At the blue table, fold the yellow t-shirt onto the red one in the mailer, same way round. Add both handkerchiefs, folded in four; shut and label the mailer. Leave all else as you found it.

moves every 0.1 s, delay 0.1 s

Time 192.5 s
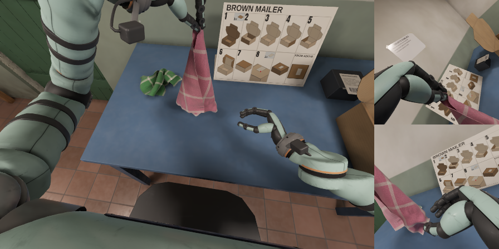C561 R538600309412533534535500593020t512523605i518556605m503556605e627587227 L506546330542587527427550453000t513466605i518460605m503460607e426578313 E509554

R475498502e480529513
R476498502e481524516
R476498504
R477501505
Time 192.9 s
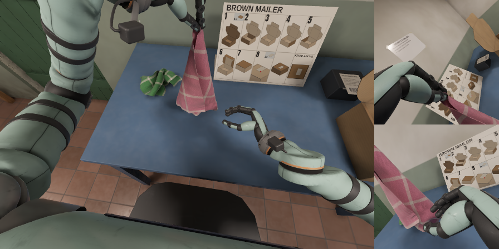C561 R527600310412533533535500593020t512523605i518556605m503556605e619599233 L506546330542587527427550453000t513466605i518460605m503460607e426578313 E509554

R479503506
R482504506
R486504505
R491502503
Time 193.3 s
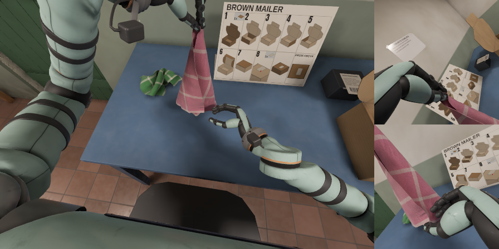C561 R518602313412533533535500594020t512523605i518556605m503556605e611607240 L506546330542587527427550453000t513466605i518460605m503460607e426578313 E509554

R496500501
R498499500
hold
hold
